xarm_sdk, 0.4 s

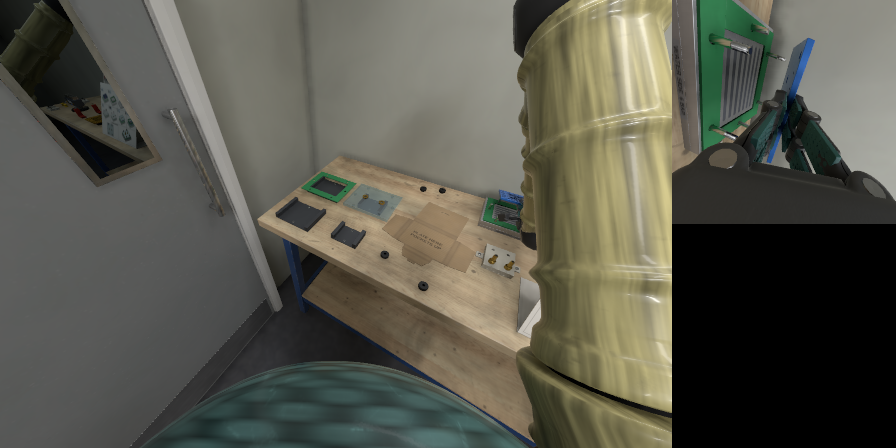R 725 -608 124, 83 -48 -28, 24 -14 96, 7. Base. Camera 132 2 596, 72 3 -70, 4 -100 0
arm.set_servo_cartesian([724.9, -608.1, 123.9, 106.2, -0.2, 59.7])
arm.set_gripper_position(51)
base.move(0.0, 0.0, 0.0)

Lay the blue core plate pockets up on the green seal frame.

arm.set_servo_cartesian([723.9, -609.3, 114.8, 105.9, -0.2, 59.6])
arm.set_gripper_position(0)
